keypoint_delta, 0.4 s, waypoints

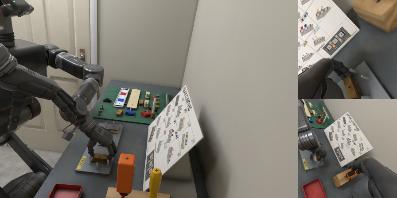R -214 266 393, 0 100 0, 84 0 54, 96, tips 15 -12 123, 21 106 124, 4 106 125, -13 107 122, -28 104 102. L -126 556 611, -4 99 13, -100 -5 5, 48, tips 15 -14 124, 24 -77 125, 6 -77 125, -10 -42 56, -22 -42 51. Base. Camera 593, 5 43 90, 99 -11 0

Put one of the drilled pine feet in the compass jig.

R500500500t500500500 L498502508522505483493500484t502475496i499511498m500510498r500499500l500500500
